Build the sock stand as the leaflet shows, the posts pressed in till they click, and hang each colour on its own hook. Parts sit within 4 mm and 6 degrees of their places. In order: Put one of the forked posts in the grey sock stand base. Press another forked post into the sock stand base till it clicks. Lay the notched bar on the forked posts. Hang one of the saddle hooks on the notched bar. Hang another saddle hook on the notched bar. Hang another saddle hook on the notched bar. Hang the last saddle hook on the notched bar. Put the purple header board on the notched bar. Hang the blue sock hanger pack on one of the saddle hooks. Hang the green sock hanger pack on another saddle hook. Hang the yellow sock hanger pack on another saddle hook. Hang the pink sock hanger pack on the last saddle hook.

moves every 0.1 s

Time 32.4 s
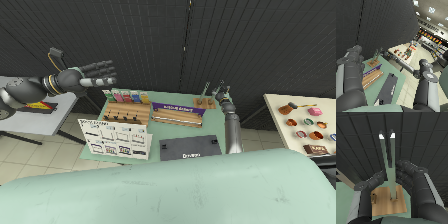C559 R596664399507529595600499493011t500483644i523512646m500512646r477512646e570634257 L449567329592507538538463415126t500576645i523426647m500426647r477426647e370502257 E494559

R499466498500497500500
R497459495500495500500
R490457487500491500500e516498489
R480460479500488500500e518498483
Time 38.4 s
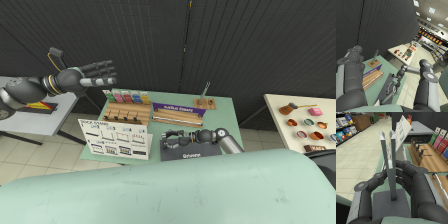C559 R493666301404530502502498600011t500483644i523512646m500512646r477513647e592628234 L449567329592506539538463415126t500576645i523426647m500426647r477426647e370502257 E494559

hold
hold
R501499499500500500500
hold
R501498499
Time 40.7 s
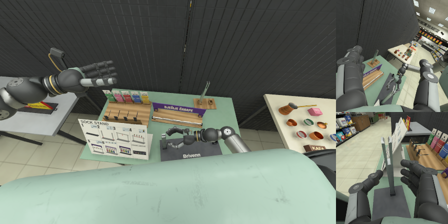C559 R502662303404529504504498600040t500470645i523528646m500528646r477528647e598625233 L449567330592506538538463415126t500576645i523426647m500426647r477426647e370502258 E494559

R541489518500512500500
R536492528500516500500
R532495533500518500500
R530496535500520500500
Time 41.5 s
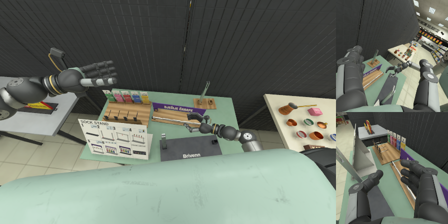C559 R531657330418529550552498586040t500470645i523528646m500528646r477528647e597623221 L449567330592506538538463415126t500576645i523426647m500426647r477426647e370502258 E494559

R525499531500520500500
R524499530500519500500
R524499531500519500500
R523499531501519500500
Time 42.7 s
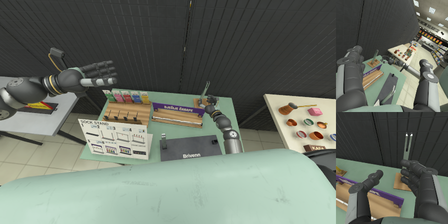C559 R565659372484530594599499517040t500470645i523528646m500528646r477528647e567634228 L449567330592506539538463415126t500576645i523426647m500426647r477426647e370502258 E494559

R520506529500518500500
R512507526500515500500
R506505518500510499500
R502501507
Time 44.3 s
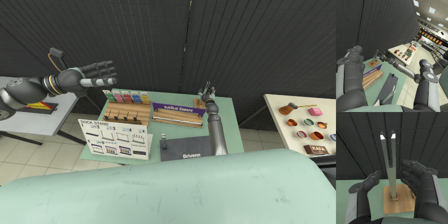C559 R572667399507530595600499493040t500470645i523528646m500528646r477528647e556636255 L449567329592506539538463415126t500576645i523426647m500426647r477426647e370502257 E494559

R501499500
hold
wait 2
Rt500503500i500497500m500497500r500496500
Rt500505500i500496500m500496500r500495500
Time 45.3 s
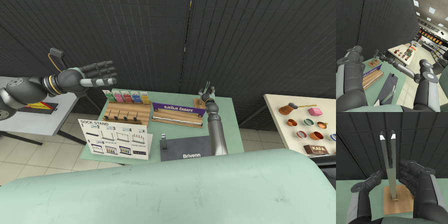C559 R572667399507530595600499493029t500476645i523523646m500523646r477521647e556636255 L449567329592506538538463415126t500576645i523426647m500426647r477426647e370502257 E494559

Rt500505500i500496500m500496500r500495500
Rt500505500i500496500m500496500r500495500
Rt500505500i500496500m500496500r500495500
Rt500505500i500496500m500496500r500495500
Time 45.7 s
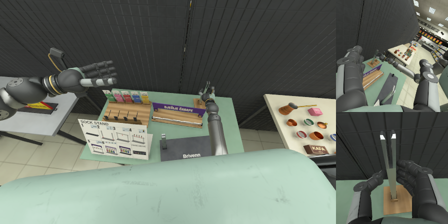C559 R572667399507530595600499493020t500481645i523518646m500518646r477516647e556636255 L449567329592506538538463415126t500576645i523426647m500426647r477426647e370502257 E494559

Rt500505500i500496500m500496500r500495500
Rt500499500i500496501m500496501r500500499
Ri500496500m500496500r500500499
Rt500502499i500500499m500501500r500498499
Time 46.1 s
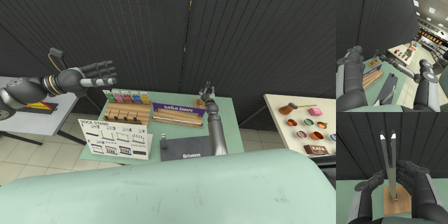C559 R572667399507530595600499493016t500481645i523515647m500515647r477515647e556636255 L449567329592506539538463415126t500576645i523426647m500426647r477426647e370502257 E494559

Rt500516494i500495498m500495498r500491498
Rt500529486i500488495m500488495r500484495
Rt500536478i500482492m500481492r500479491
Rt500534479i500481492
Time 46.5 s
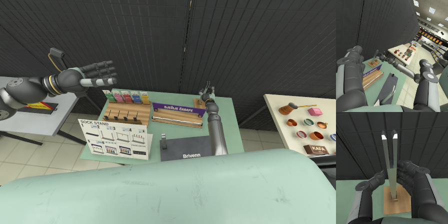C559 R572667399507530595600499493012t500485644i523515646m500514646r477514647e556636255 L449567329592506538538463415126t500576645i523426647m500426647r477426647e370502257 E494559

R500494499r500478490
R500484499
R500470499500498500500
R501458498500496500500
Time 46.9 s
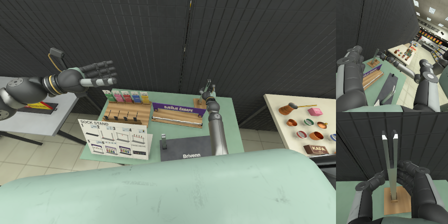C559 R572660399506530595600499494011t500485644i523514646m500514646r477514647e557636254 L449567329592506538538463415126t500576645i523426647m500426647r477426647e370502257 E494559

R503452494501491501500
R506449488501486501500
R508452479501483500500
R510457471501481500500
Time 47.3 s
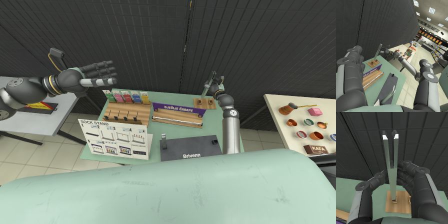C559 R573639394489529595599499512011t500485644i523515646m500514646r477514647e567635252 L449567329592506538538463415126t500576645i523426647m500426647r477426647e370502257 E494559

R510467464500480501500
R510477460500480501500e551487487
R510485457500480500500
R511490455500479500500
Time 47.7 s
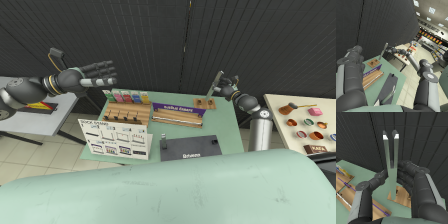C559 R576629378463529588592498539011t500485644i523515646m500514646r477514647e587631245 L449567329592506538538463415126t500576645i523426647m500426647r477426647e370502257 E494559

R511495455500479501500
R511499455500480501500t500532481m500481491r500477489
R510502455500480501500
R510505456501480501500e538474484
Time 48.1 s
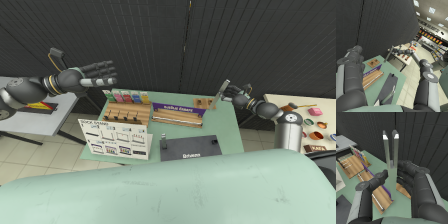C559 R579628359439529573576499564011t500485644i523515646m500514646r477514647e602623238 L449567330592507538538463415126t500576645i523426647m500426647r477426647e370502258 E494559

R511507457501480501500e544465482
R511510456500480500500e547457484
R510513457500480500500e542457490
R509515457500480500500e537457497
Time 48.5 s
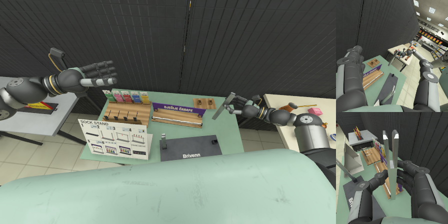C559 R583633340420529553554498584011t500485644i523515646m500514646r477514647e620607230 L449567330592507538538463415126t500576645i523426647m500426647r477426647e370502258 E494559

R509517457500480500500e535455505
R508520457500480500500e533451512
R507523459500481500500e527456522
R507526461501481500500
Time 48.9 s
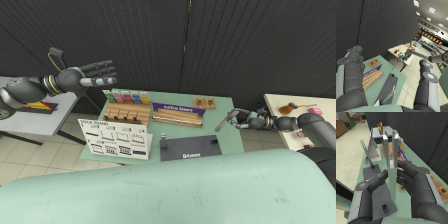C559 R586642321408528527528498596011t500485644i523515646m500514646r477514647e634587235 L449567330592507538538463415126t500576645i523426647m500426647r477426647e370502258 E494559

R507525468501483500500
R505522479500488499500
R503518487500491499500
R501511492500494499500
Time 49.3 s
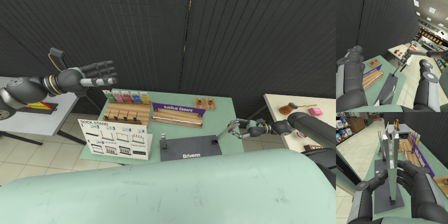C559 R588653311404528509508497600011t500485644i523515646m500514646r477514647e637578249 L449567330592507539538463415126t500576645i523426647m500426647r477426647e370502257 E494559

R500504495
hold
hold
R499499499
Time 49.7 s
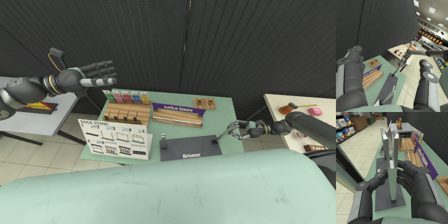C559 R588654310404529507506497600011t500485644i523515646m500514646r477514647e637578251 L449567330592507539538463415126t500576645i523426647m500426647r477426647e370502258 E494559

hold
hold
hold
hold
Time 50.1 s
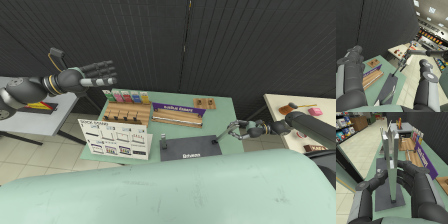C559 R588654310404529507506497600011t500485644i523515646m500514646r477514647e637578251 L449567330592507538538463415126t500576645i523426647m500426647r477426647e370502257 E494559

R498498498
R498498498
R498499498
Rt500531482r500476488
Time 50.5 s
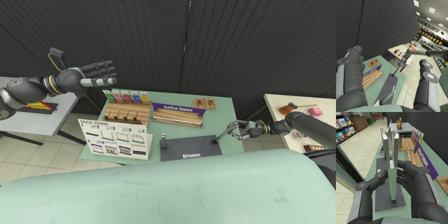C559 R587654310404529507506497600011t500485644i523515646m500514646r477514647e637578251 L449567330592507538538463415126t500576645i523426647m500426647r477426647e370502258 E494559

hold
hold
R498504498501497500500
R497508497501495499500
R498510498501496499500
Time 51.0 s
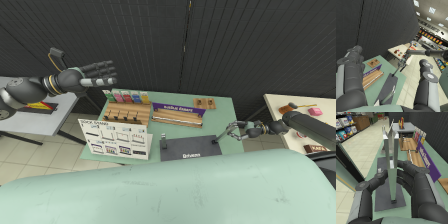C559 R587656309404529503502497600011t500485644i523515646m500514646r477514646e637578255 L449567330592507539538463415126t500576645i523426647m500426647r477426647e370502258 E494559

R498511497
R498511498501499500500
R499511498
R499511498
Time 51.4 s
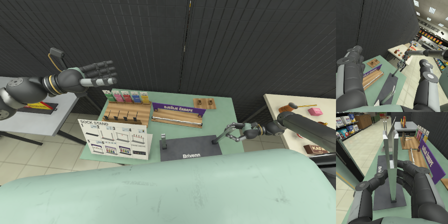C559 R586661309404529501500495600011t500485644i523514646m500514646r477514646e635581259 L449567330592507539538463415126t500576645i523426647m500426647r477426647e370502257 E494559

R499511499500500499500
R499511499e497503508
R499512498e497503509
R500511499e496505509
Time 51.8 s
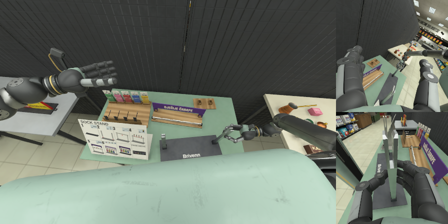C559 R586667309404529501500495600011t500485644i523514646m500514646r477514646e633584262 L449567330592507538538463415126t500576645i523426647m500426647r477426647e370502258 E494559

R500512499
R500514497
R500517497t500533479m500482492r500480491
R500518497
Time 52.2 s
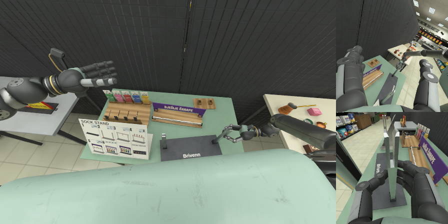C559 R587669311404528502501495600011t500485644i523515646m500514646r477513646e633585267 L449568330592506539538463415126t500576645i523426647m500426647r477426647e371502259 E494559

hold
hold
hold
R500509497
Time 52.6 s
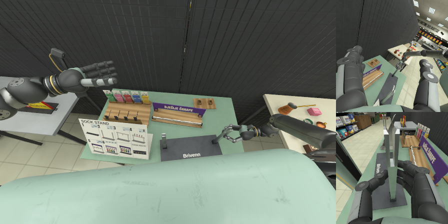C559 R587669311404528502500495600011t500485643i523515646m500514646r477513646e632586268 L449568330592506539538463415126t500576645i523426647m500426647r477426647e371502259 E494559

R500502497
R500497497
R500492497
R500491498
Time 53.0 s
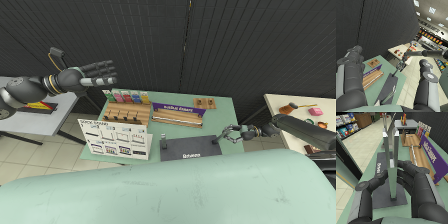C559 R586668308405530501500496600011t500485643i523515646m500514646r477514647e633584262 L449567330592507538538463415126t500576645i523426647m500426647r477426647e369502257 E494559

R500492498
hold
hold
hold
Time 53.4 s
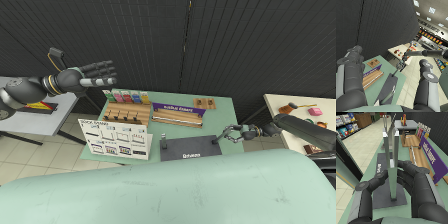C559 R586666309405530501500495600011t500485643i523515646m500514646r477514647e634583262 L449567329592506538538463415126t500576645i523426647m500426647r477426647e370502258 E494559

hold
R500500500
R500500500
hold
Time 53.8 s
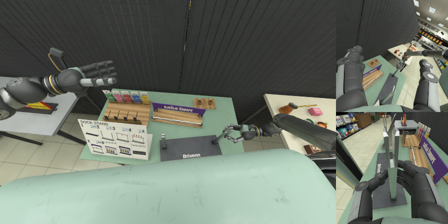C559 R586667309404530501500496600011t500485643i523515646m500514646r477514647e633583262 L449567330592507538538463415126t500576645i523426647m500426647r477426647e370502257 E494559

hold
hold
hold
R500490499
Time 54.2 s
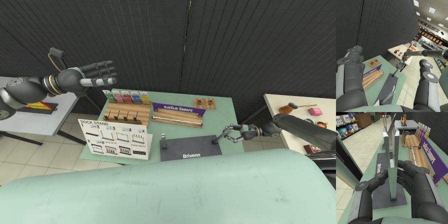C559 R586667309404530501500496600011t500485643i523515646m500514646r477514647e633583262 L449567330592507538538463415126t500576645i523426647m500426647r477426647e370502258 E494559

R499480499
R499477498
R499479498
R499486499
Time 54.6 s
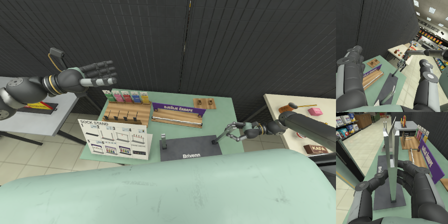C559 R586658309405530501500496600011t500485643i523515646m500514646r477514647e637578257 L449567330592507538538463415126t500576645i523426647m500426647r477426647e370502258 E494559

R499494499
hold
R499499499
hold
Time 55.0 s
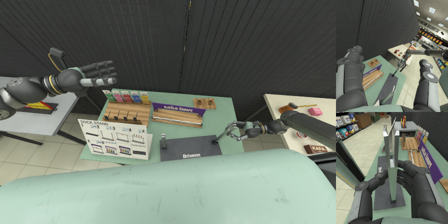C559 R586657309405530501500496600011t500485643i523515646m500514646r477514647e637577256 L449567330592507538538463415126t500576645i523426647m500426647r477426647e370502257 E494559

hold
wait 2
R499498498
hold
R499498498
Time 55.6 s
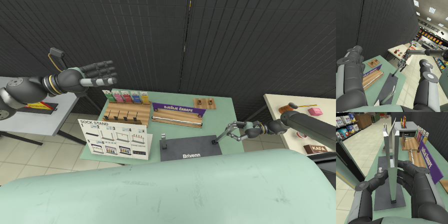C559 R586657309405530501500496600011t500485643i523515646m500514646r477514647e637577256 L449567330592507538538463415126t500576645i523426647m500426647r477426647e370502258 E494559

hold
hold
hold
R500504498500501501500
R500510498
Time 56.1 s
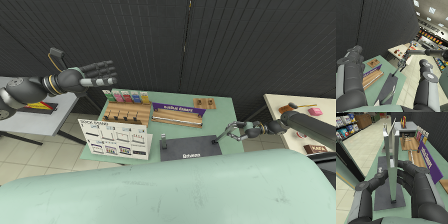C559 R586657309404529502501496600011t500485643i523515646m500514646r477514647e637577256 L449567330592507538538463415126t500576645i523426647m500426647r477426647e370502258 E494559

R500512499500501501500
R500511499
R499511499
R499511498
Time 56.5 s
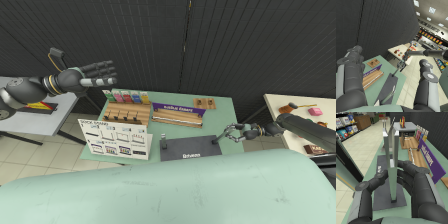C559 R586663309404528503502496600011t500485643i523515646m500514646r477514647e635581259 L449567330592507539538463415126t500576645i523426647m500426647r477426647e370502257 E494559

R499511498
R499511499
R499511499
R500511499
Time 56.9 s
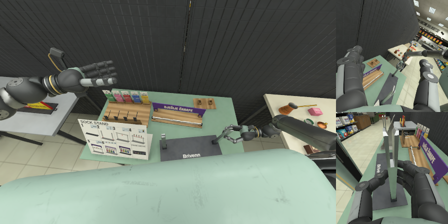C559 R586668309404528503501496600011t500485643i523515646m500514646r477514647e633585263 L449567330592507539538463415126t500576645i523426647m500426647r477426647e370502257 E494559

R499512498
R499515497
R500515497
hold
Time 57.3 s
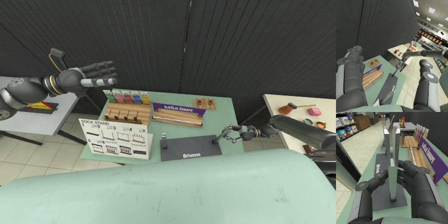C559 R587669310404527503502495600011t500486643i523515646m500515646r477514646e632586267 L449568330592506539538463415126t500576645i523426647m500426647r477426647e371502259 E494559

hold
hold
R500510497
R500505497
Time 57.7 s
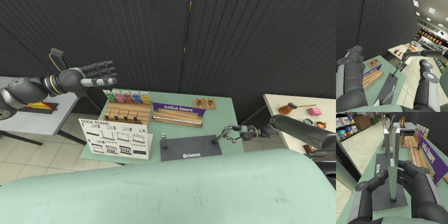C559 R587669310404527503502495600011t500486643i523515646m500515646r477514646e632586267 L449568330592506539538463415126t500576645i523426647m500426647r477426647e370502259 E494559

R500501497
R500497497
R500497498
R500497498
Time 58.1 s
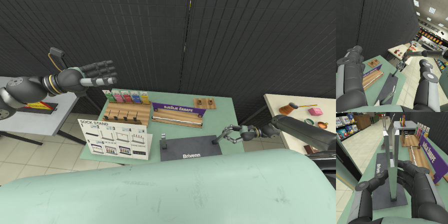C559 R586668309404528503501496600011t500486643i523515646m500515646r477514647e632585262 L449567330592507538538463415126t500576645i523426647m500426647r477426647e370502257 E494559

hold
hold
R499499498
hold
hold
